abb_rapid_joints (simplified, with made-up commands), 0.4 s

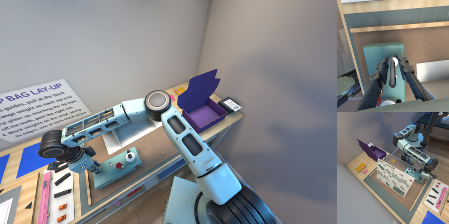R joints -45 79 82 90 -79 83 164, 41 549 908, 0 0 -100, 51 86 0, 26. Torso joints 391. Base. Camera -5 158 1525, 63 19 -75, 29 -96 0
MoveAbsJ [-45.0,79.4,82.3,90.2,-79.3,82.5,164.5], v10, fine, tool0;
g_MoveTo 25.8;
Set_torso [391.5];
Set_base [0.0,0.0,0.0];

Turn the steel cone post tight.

MoveAbsJ [-50.9,62.5,62.1,90.3,-59.6,65.4,172.7], v300, fine, tool0;
g_MoveTo 14.7;
Set_torso [390.6];
